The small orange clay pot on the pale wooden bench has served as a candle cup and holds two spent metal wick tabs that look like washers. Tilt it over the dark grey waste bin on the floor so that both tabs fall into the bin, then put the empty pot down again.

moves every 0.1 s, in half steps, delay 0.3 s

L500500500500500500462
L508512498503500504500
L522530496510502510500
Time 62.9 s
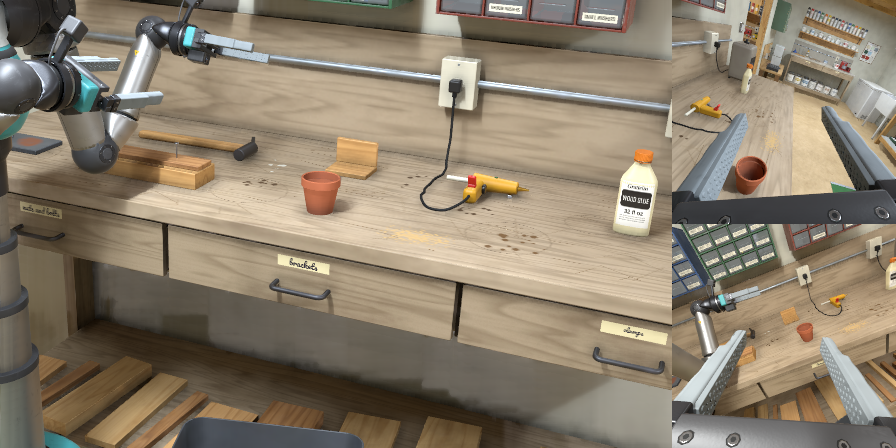C521 R431575586549514586576541450080e351611541 L469585702594506466471460413080e389635687

L535550493516502517500
L546568487521502524500
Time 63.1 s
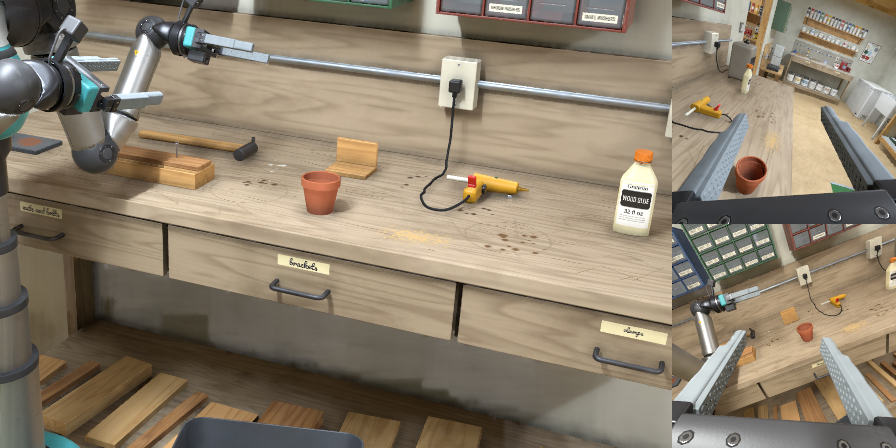C521 R431575586549514586576541450080e351611541 L469585702594507466471461413074e389635687

L551576481524502526500
L551578479526502527500
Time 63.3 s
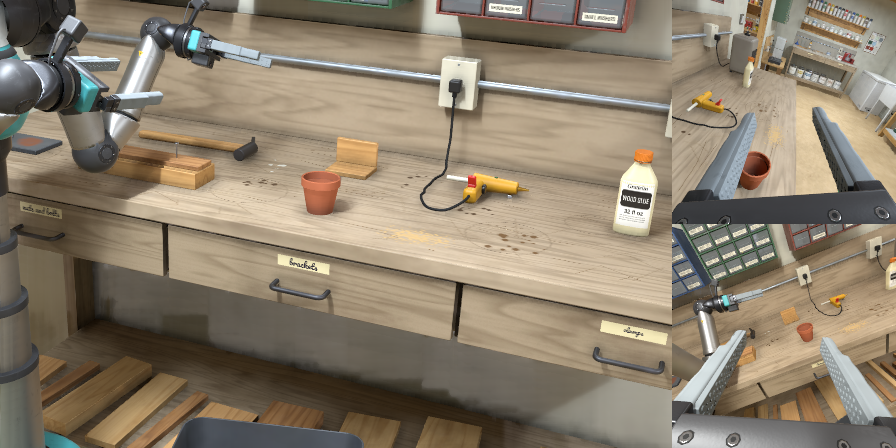C521 R431575586549514586576541450080e351611541 L472589701593513466472463411056e389635688

L547576478526502527500e520492508
L542574475526502527500e523492503
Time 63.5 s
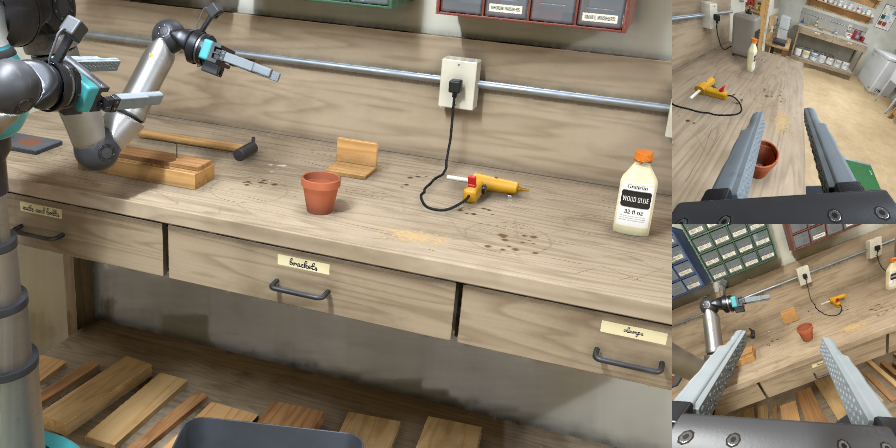C521 R431575586549514586576541450080e351611541 L478597699591525467475468408042e389635690

L537570470524502528500
L532570469524502528500
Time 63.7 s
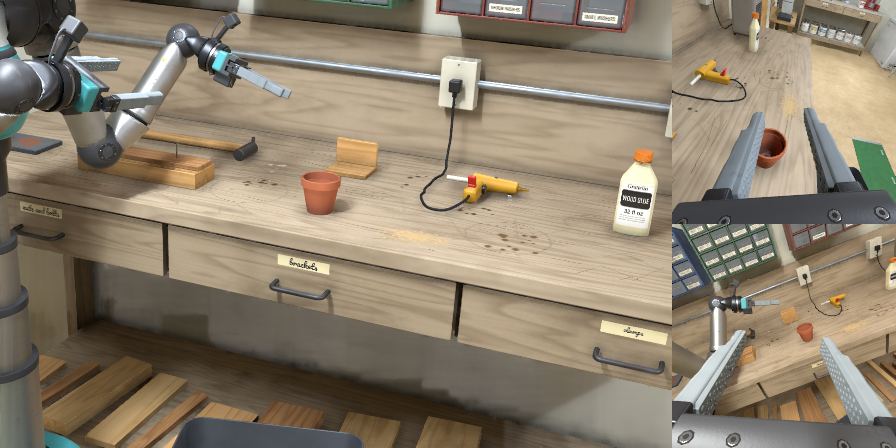C521 R431575586549514586576541450080e351611541 L483606697588537469478475406042e390634691

L527568470526502527500
L520566469526504527500e522486518
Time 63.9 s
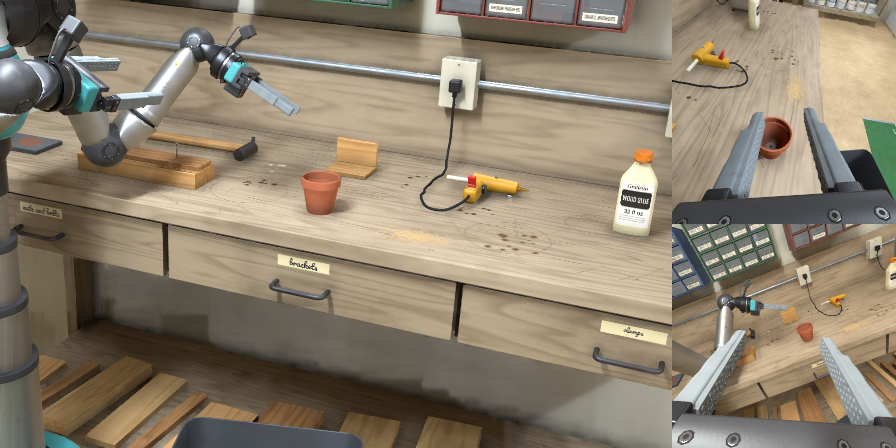C521 R431575586549514586576541450080e351611541 L488614694583549472479481404042e393633692

L513558473521504524500e519484533
L508546480516502519500e515484536
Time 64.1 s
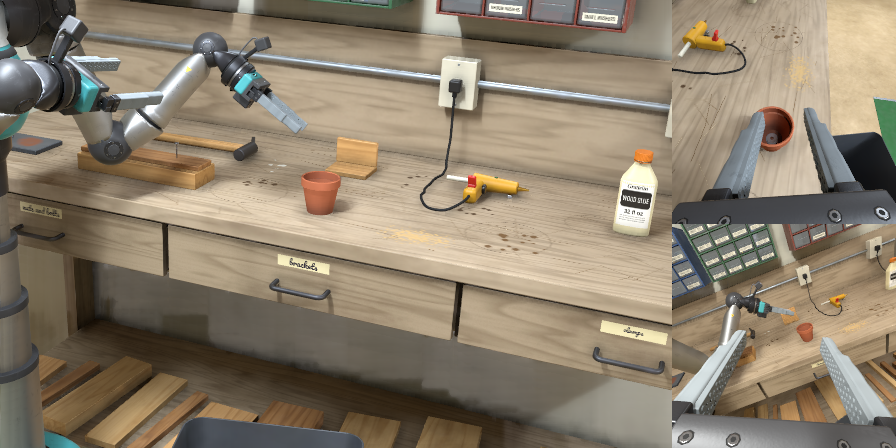C521 R431575586549514586576541450080e351611541 L492621691577559477480488403042e396632693

L503530487511500512500e511488524
L501512494505500505500
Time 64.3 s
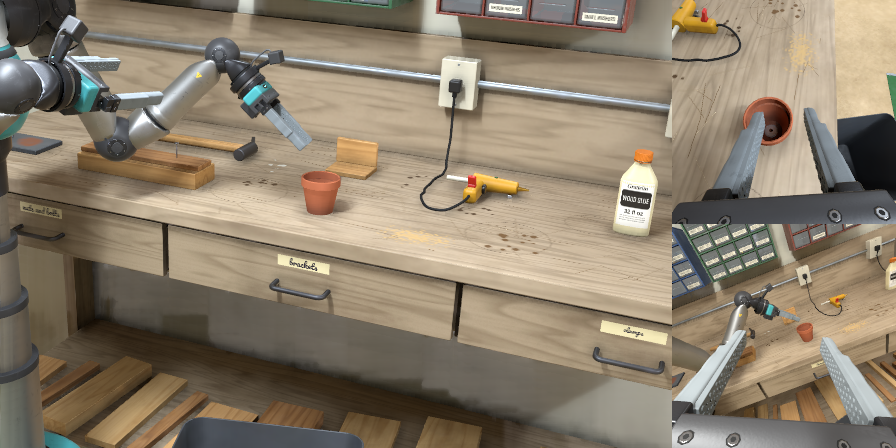C521 R431575586549514586576541450080e351611541 L494628688570569482480495402042e398630694

hold
hold
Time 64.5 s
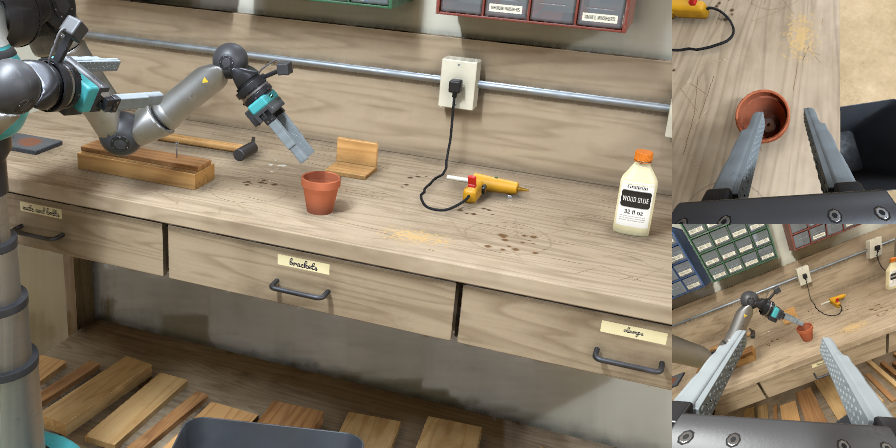C521 R431575586549514586576541450080e351611541 L495633686566574486480499402042e400629698

L508514500e496498511
L516532499e494496520
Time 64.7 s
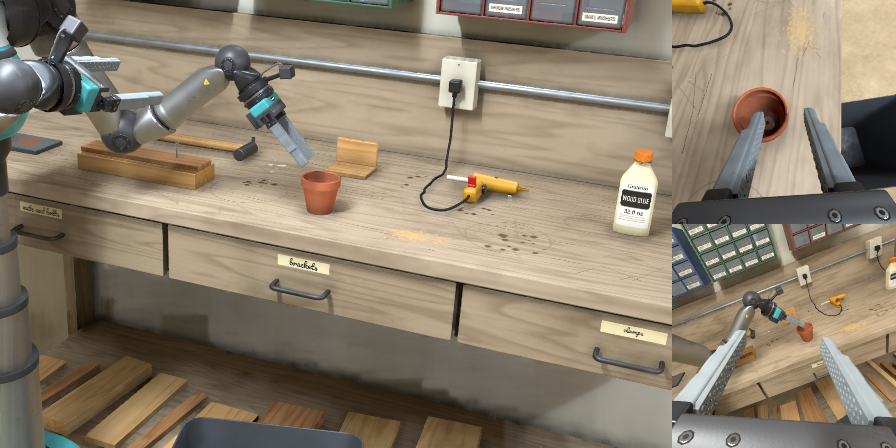C521 R431575586549514586576541450080e351611541 L495634686565575487480500402042e400628700

L520546498e494498511
L522552498
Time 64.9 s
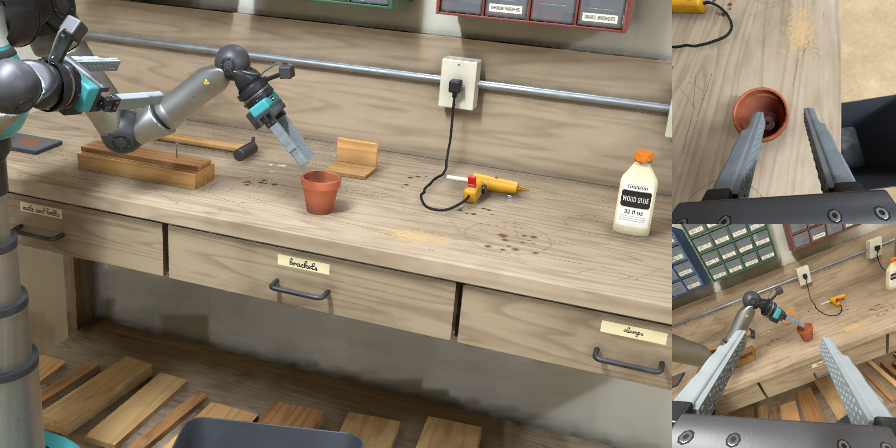C521 R431575586549514586576541450080e351611541 L495634686565575487480500402042e400628700

L522548496
L518540496
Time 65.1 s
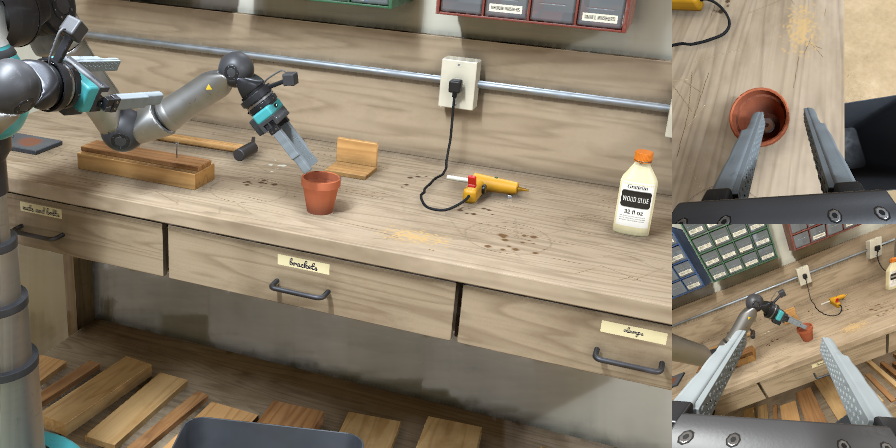C521 R431575586549514586576541450080e351611541 L497638686565575487480500402042e400627702

L514530497
L509522496
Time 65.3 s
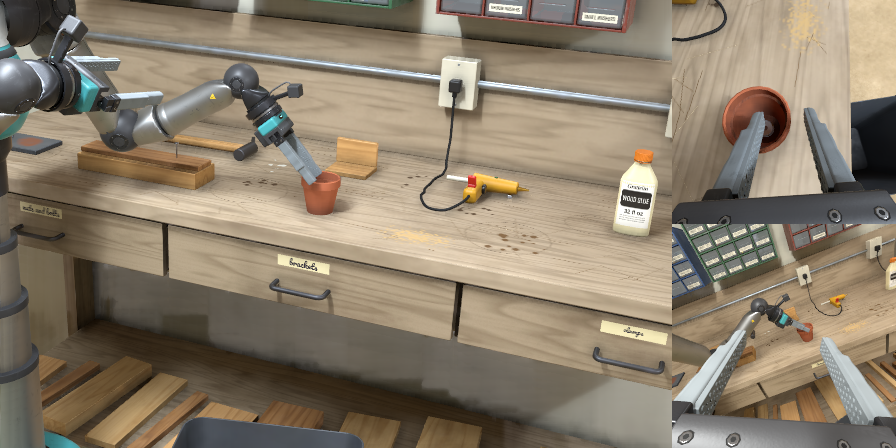C521 R431575586549514586576541450080e351611541 L499644685564575486479500402042e399628702

L505512497
hold
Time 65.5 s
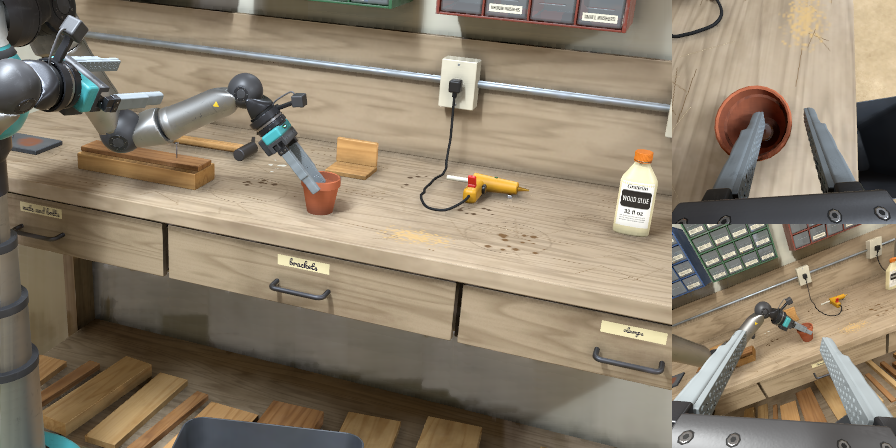C521 R431575586549514586576541450080e351611541 L501648685564575486479500402042e400628701

hold
hold
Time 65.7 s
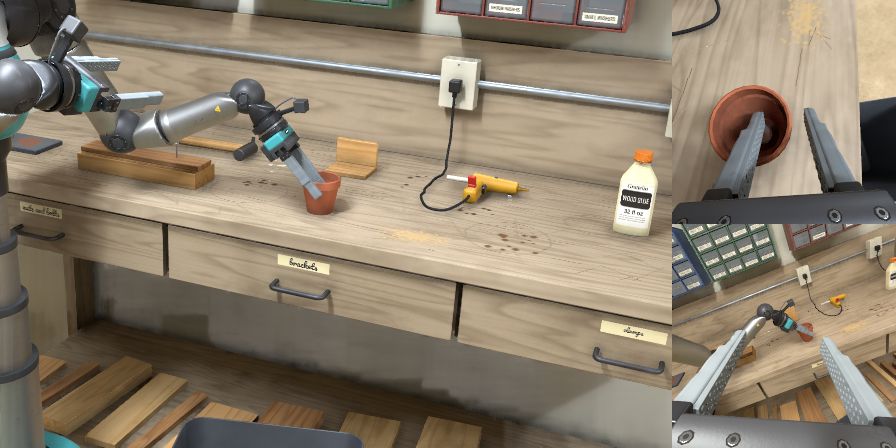C521 R431575586549514586576541450080e351611541 L502650685565575486479500402042e400628700

L500500500500500500460
L500500500500500500460
L500500500500500500463
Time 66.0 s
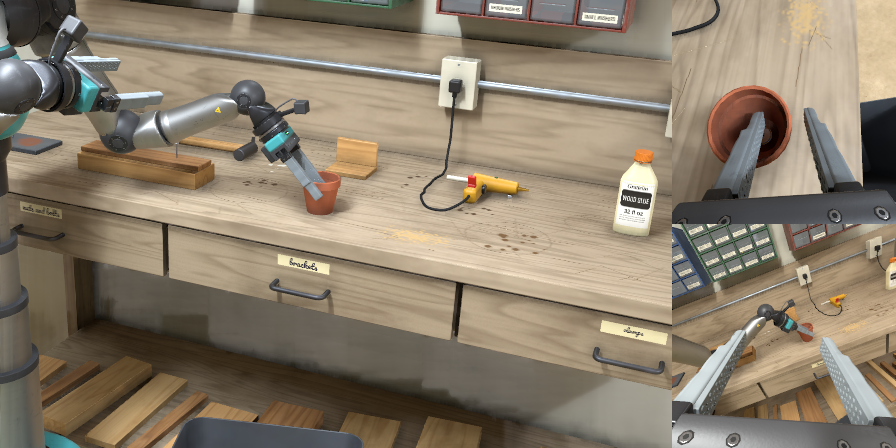C521 R431575586549514586576541450080e351611541 L502650685565575486479500402042e400628700

hold
hold
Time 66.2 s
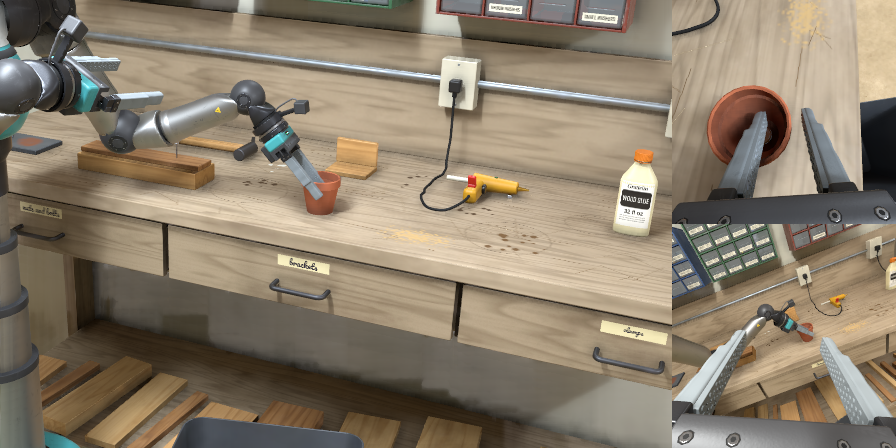C521 R431575586549514586576541450080e351611541 L502650685565575486479500402032e400628700

hold
hold
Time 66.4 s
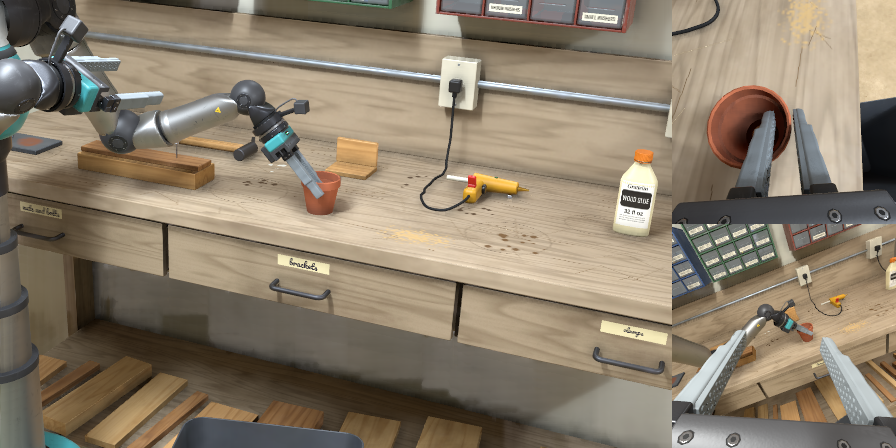C521 R431575586549514586576541450080e351611541 L502650685565575486479500402014e400628700

hold
L500492500
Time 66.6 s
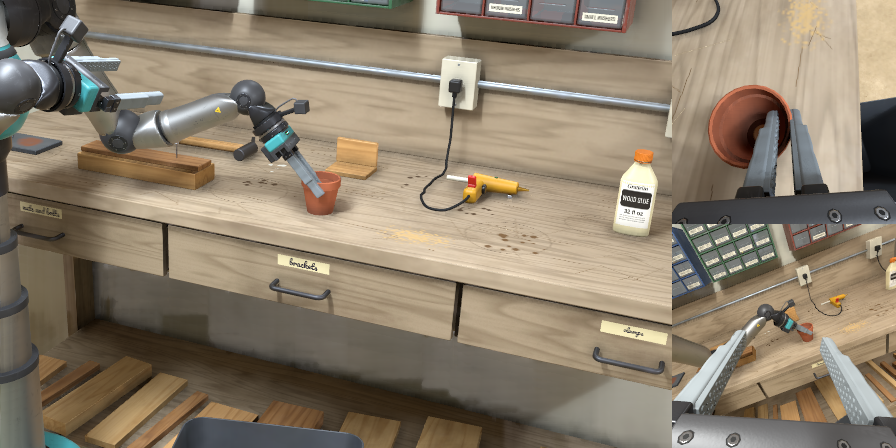C521 R431575586549514586576541450080e351611541 L502650685565575487479500402011e400628700

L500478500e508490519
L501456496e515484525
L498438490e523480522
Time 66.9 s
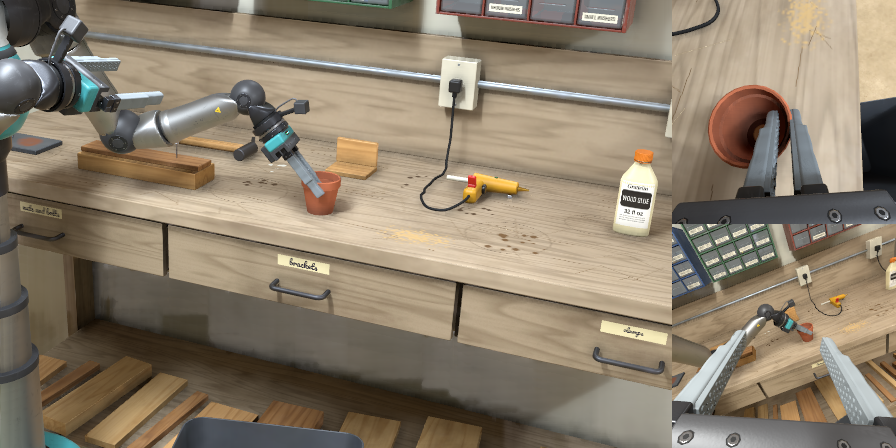C521 R431575586549514586576541450080e351611541 L502650685565575487479500402010e400628700

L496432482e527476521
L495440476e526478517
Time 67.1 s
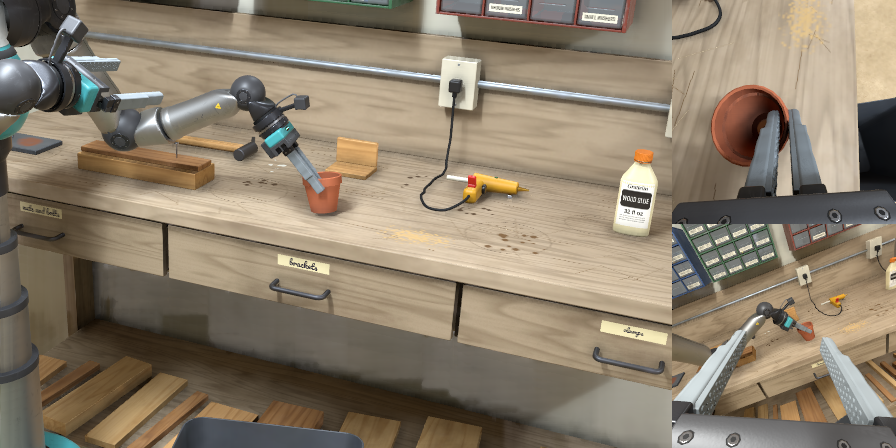C521 R431575586549514586576541450080e351611541 L502647685565575487480500402008e400627702

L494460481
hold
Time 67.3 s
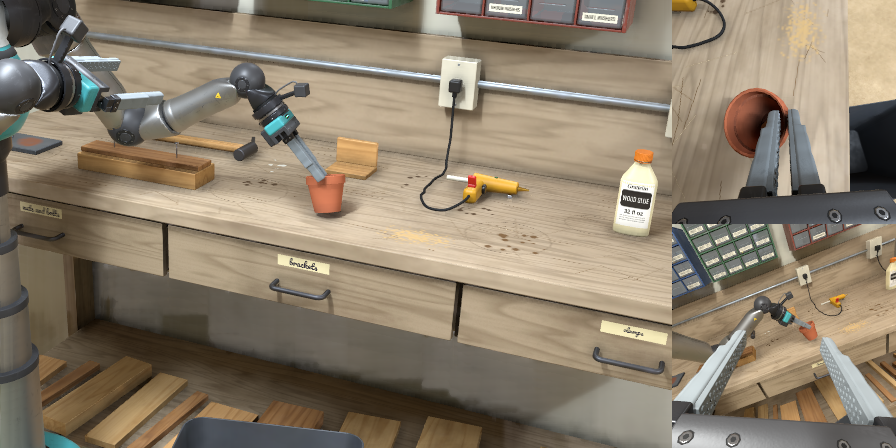C521 R431575586549514586576541450080e351611541 L502640683565575487480500402008e403625704

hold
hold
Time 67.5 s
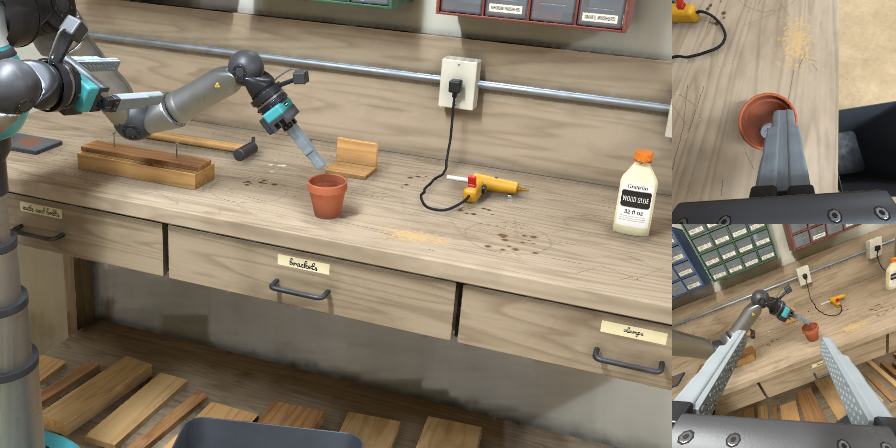C521 R431575586549514586576541450080e351611541 L501634681565575487480500402000e405623706

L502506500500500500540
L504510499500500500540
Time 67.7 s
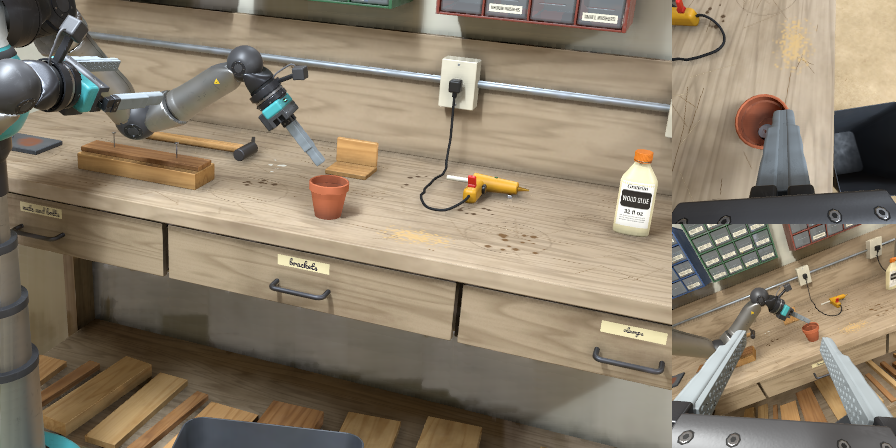C521 R431575586549514586576541450080e351611541 L501633680565575487480500402000e406622706

L504518499500500500540
L506526499500500500533
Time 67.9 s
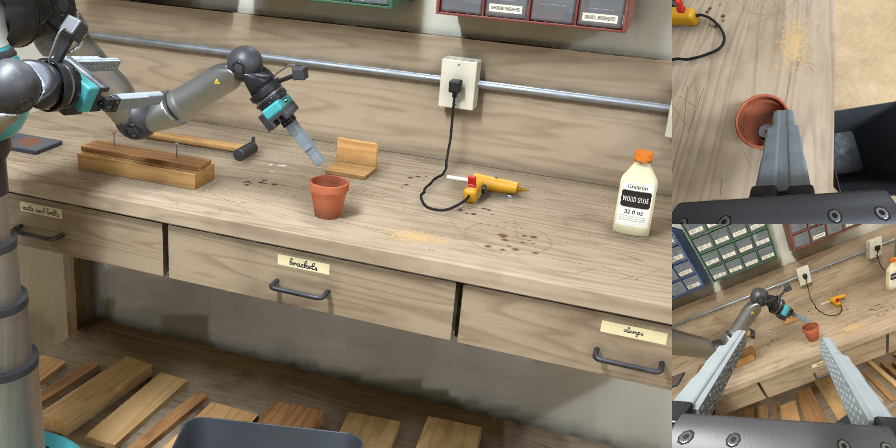C521 R431575586549514586576541450080e351611541 L501633680565575487480500402000e406622706

L512540498
L518552496
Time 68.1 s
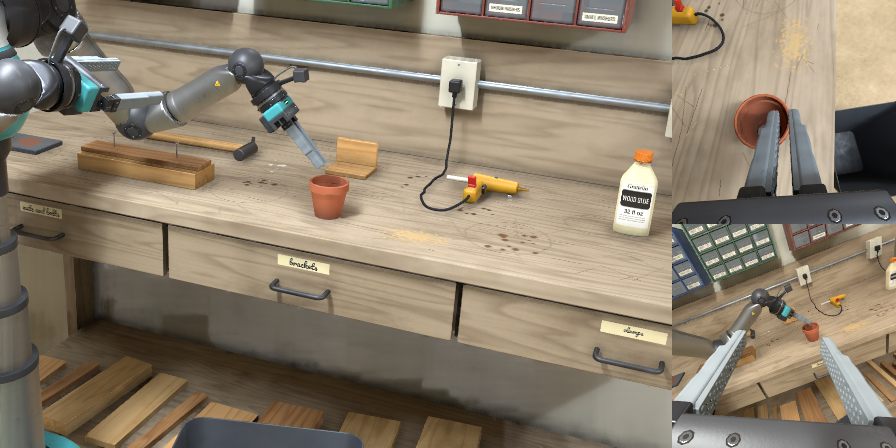C521 R431575586549514586576541450080e351611541 L502634680565575487480500402014e406622706

L516552497
L511544496
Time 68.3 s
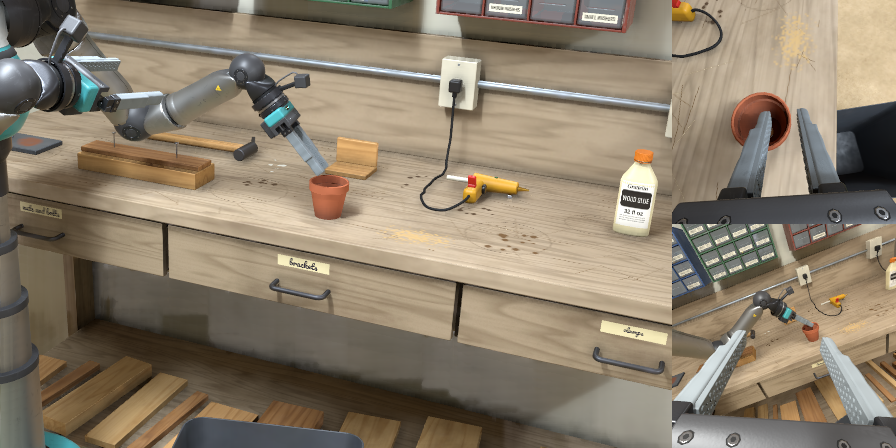C521 R431575586549514586576541450080e351611541 L502637680565575486480500402032e406623706

L510534498
L508526498
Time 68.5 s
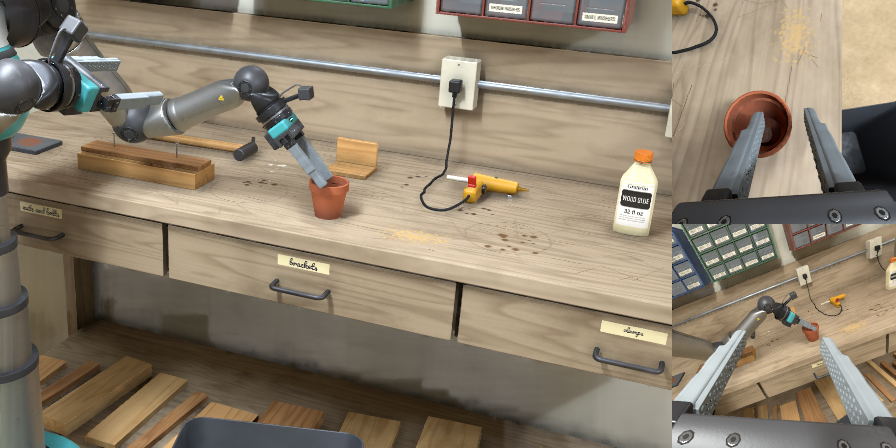C521 R431575586549514586576541450080e351611541 L505644679564575487480500402042e405624705

hold
L502504500
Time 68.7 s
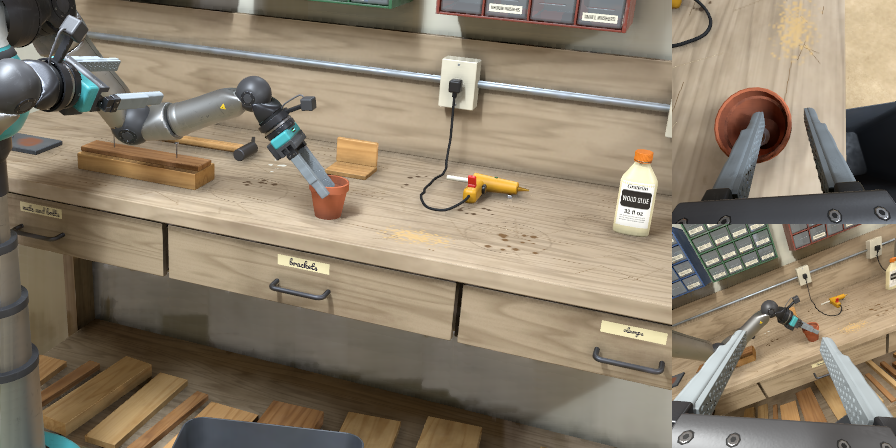C521 R431575586549514586576541450080e351611541 L506648679564575486479500402042e405624704

L500500500
hold
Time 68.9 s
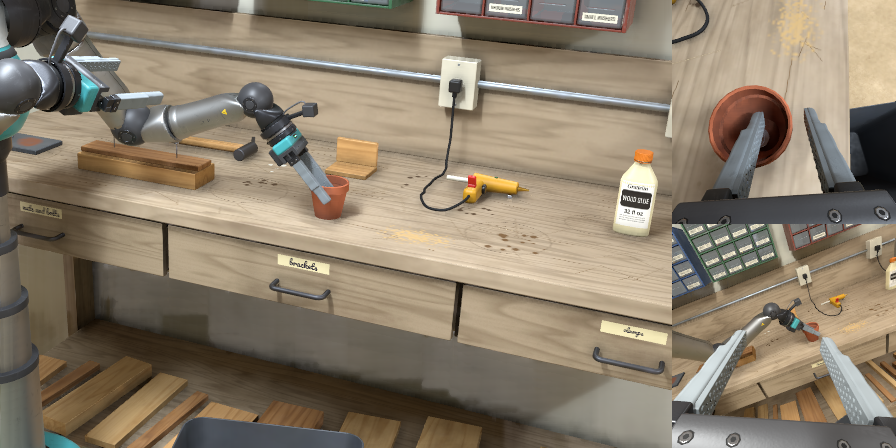C521 R431575586549514586576541450080e351611541 L506651679565575486479500402042e404625703

L500500500500500500460
L500500500500500500460
L500500500500500500460
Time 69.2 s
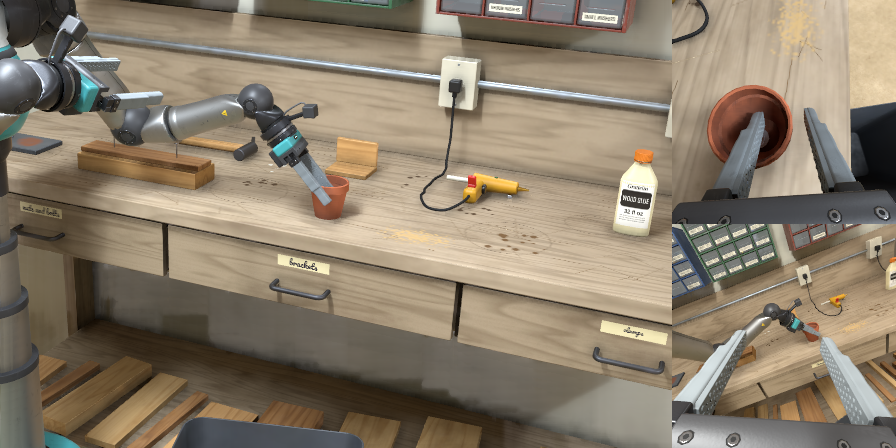C521 R431575586549514586576541450080e351611541 L507651679565575487480500402042e404625703

hold
hold
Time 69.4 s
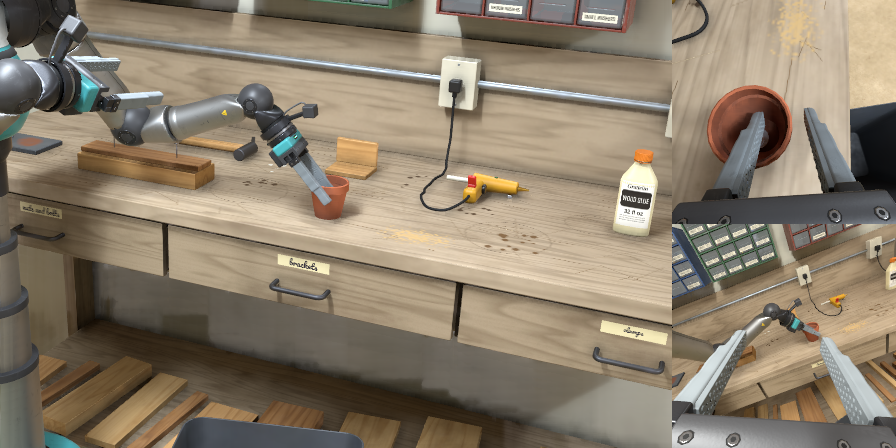C521 R431575586549514586576541450080e351611541 L507651679565575487480500402040e404625703

hold
L500498500
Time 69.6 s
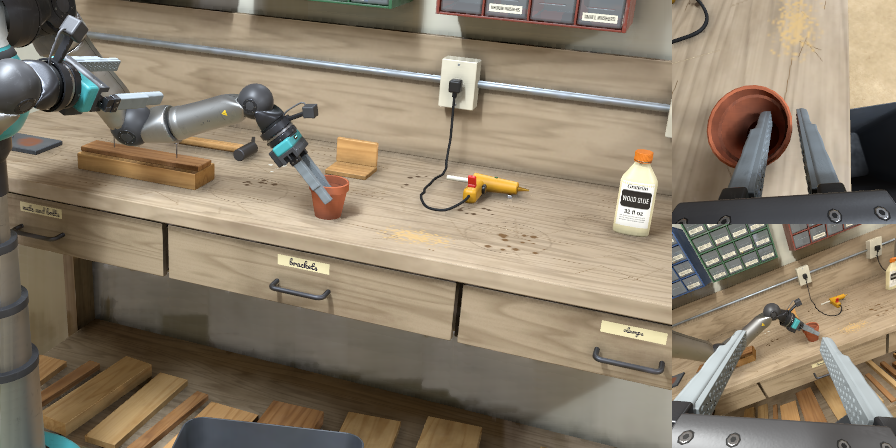C521 R431575586549514586576541450080e351611541 L507651679565575487480500402022e404625703

L500486500
L502470498
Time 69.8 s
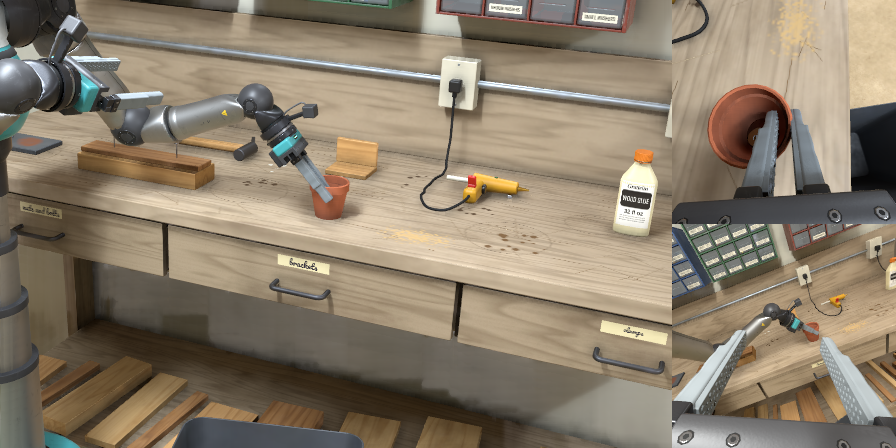C521 R431575586549514586576541450080e351611541 L507651679565575487480500402012e404625703

L502448498
L499434496
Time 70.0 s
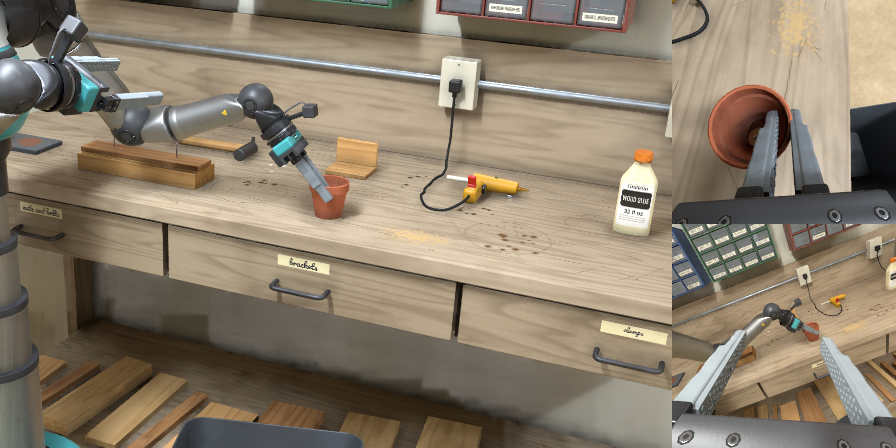C521 R431575586549514586576541450080e351611541 L507650679565575487480500402011e405625703

L499432494e524474520
L498446492
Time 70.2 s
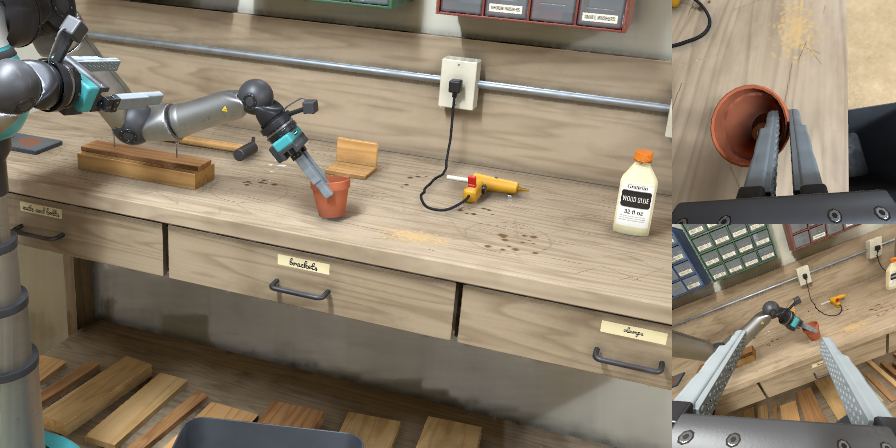C521 R431575586549514586576541450080e351611541 L507647679565575487480500402009e405624703

L499468496
hold
